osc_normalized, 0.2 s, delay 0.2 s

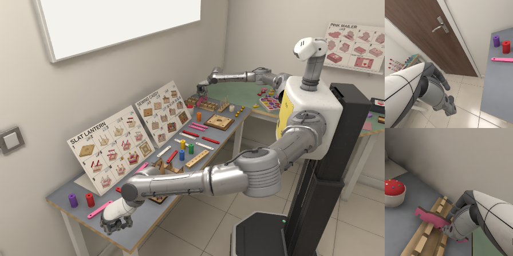R 583 -765 877, 0 0 -100, 93 -37 0, 5, tips 16 35 134, 17 66 136, 7 47 80, -11 43 71. L 703 547 973, 0 0 -100, -90 -43 0, 6, tips 17 -34 123, 18 -67 124, 7 -47 80, -11 -43 71. Base. Camera 383 1064 1720, 12 -84 -52, -99 -16 2

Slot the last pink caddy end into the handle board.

[0.000, 0.000, 0.000, 0.000, 0.000, 0.000, 1.00, 0.004, 0.019, 0.006, 0.006, -0.028, 0.000, 0.000, 0.000, 0.000, 0.000, 0.000, 0.000, 0.000, 0.000, 0.000, 0.000, 0.000, 0.000, 0.88, 0.000, 0.000, 0.000, 0.000, 0.000, 0.000, 0.000, 0.000, 0.000, 0.000, 0.000, 0.000, 0.000, 0.000, 0.000]
